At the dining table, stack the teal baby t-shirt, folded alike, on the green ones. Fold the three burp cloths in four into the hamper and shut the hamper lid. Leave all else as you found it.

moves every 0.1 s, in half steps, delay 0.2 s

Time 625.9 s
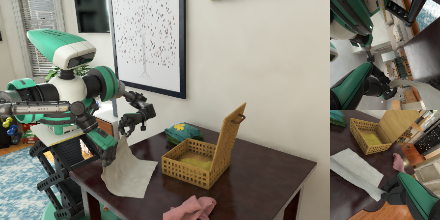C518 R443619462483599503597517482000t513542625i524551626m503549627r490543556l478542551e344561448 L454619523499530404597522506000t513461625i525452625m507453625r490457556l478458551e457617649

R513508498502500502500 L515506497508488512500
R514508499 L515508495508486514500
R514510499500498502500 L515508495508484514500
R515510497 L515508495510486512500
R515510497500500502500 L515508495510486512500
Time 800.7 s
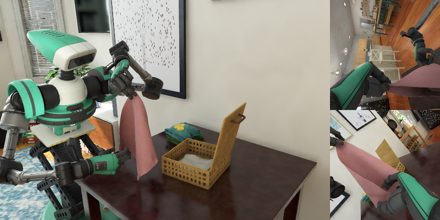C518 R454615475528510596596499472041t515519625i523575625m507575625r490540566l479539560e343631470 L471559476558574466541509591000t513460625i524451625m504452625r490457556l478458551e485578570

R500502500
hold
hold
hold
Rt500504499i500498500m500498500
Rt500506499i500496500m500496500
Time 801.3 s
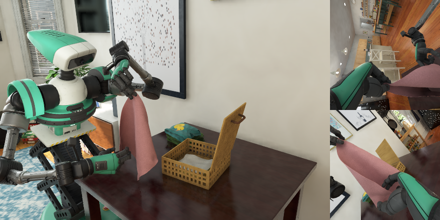C518 R454615475528510596596499472041t515519625i523575625m507575625r490540566l479539560e343631471 L471559476558574466541509591000t513460625i524451625m504452625r490457556l478458551e485578570

Rm500496500
Rt500503500i500496500m500496500
Rt500503500i500496500m500496500
Ri500496500m500496500
Rt500503500i500496500m500496500
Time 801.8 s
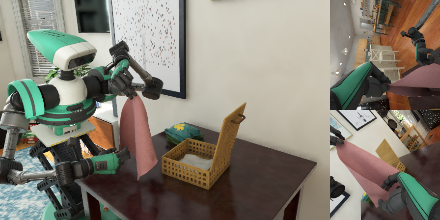C518 R454615475528510596596499472030t515525624i523570625m506570625r490540566l479539560e343631471 L471559476558574466541509591000t513460625i524451625m504452625r490457556l478458551e485578570

Rt500503500i500496500m500496500
Rt500503500i500496500m500496500
Rt500503500i500496500m500496500
Rt500503500i500496500m500496500
Rt499503500i500496500m500496500
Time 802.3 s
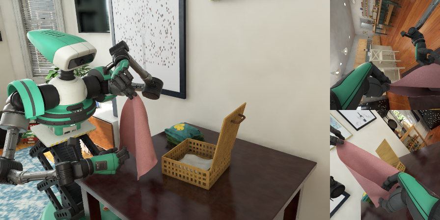C518 R454615475528510596596499472020t515529624i523563625m506563625r490540566l479539560e343631471 L471559476558574466541509591000t513460625i524451625m504452625r490457556l478458551e485578570

Rt499503500i500496500m500496500
Rt500503500i500496500m500496500
Rt500504500i500496500m500495500
Rt500504500i500495500m500495500
Rt500504500i500495500m500495500
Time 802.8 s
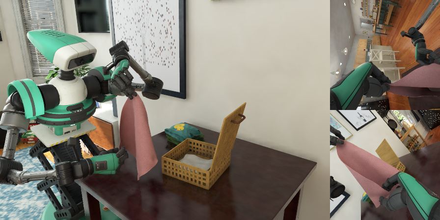C518 R454615475528510596596499472009t515533624i524557625m506557625r490540566l479539560e343631471 L471559476558574466541509591000t513460625i524451625m504452625r490457556l478458551e485578570

Rt500504500i500495500m500495500
Rt500504500i500495499m500495500
Rt500504500i500495499m500495500
Rt500505500i500496499
Rt500507500
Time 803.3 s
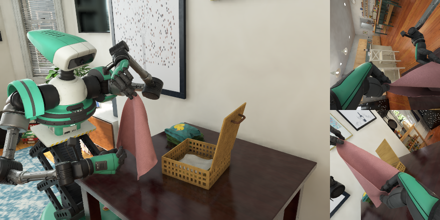C518 R454615475528510596596499472000t515537625i524550625m507550626r490540566l479539560e343631471 L471559476558574466541509591000t513460625i524451625m504452625r490457556l478458551e485578570

Rt500506498i499498499m499496498
Rt501513495i498495498m499492496r500500498l500500498
Rt502519492i497491497m498489494r500500497
Rt502522492i497491497m498489494r500500497l501500497
Rr500500497
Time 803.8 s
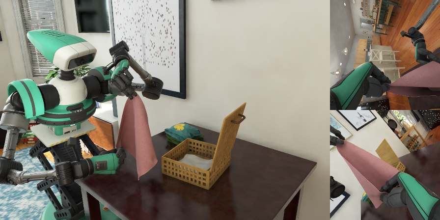C518 R454615475528510596596499472000t515538625i524549625m507549626r490540565l478539559e343631471 L471559476558574466541509591000t513460625i524451625m504452625r490457556l478458551e485578570

Rr500500497l501501498
Rr500500497l501501498
Rr500500497l500500498
Rl500500498
Rr500501497l500500498
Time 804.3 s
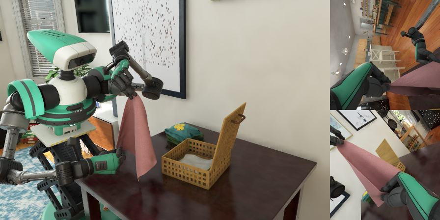C518 R454615475528510596596499472000t513540625i524548625m502547626r490540561l479540555e343631471 L471559476558574466541509591000t513460625i524451625m504452625r490457556l478458551e485578570

Rl500501498
Rl500501498
Rr500501499
Rl500501499
Rr500501499
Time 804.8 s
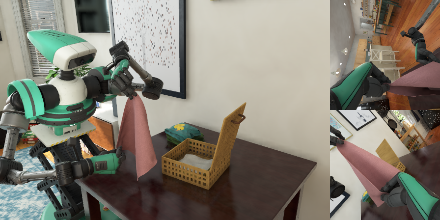C518 R454615475528510596596499472000t513540625i524548625m502547626r490541557l478541552e343631471 L471559476558574466541509591000t513460625i524451625m504452625r490457556l478458551e485578570

Rr500501499
Rr499501499
hold
Rr500501500
hold
